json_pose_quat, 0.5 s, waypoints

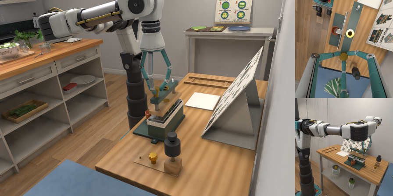R 432 -502 212, 0 0 -100, 97 -24 0, 25, tips 0 -19 200, 16 9 199, -16 9 200. Base. Camera 786 -1133 539, -47 76 -44, 87 49 -8
{"arm": {"position": [0.432, -0.502, 0.212], "rotation": [0.000, -0.786, -0.618, -0.002], "gripper": 0.025, "thumb": [0.000, -0.019, 0.200], "index": [0.016, 0.009, 0.199], "middle": [-0.016, 0.009, 0.200]}, "base": [0.000, 0.000, 0.000]}

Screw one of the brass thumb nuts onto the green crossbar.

{"arm": {"position": [0.432, -0.501, 0.209], "rotation": [-0.001, -0.992, -0.126, -0.001], "gripper": 0.009, "thumb": [0.000, -0.010, 0.196], "index": [0.004, 0.002, 0.195], "middle": [-0.004, 0.000, 0.195]}}
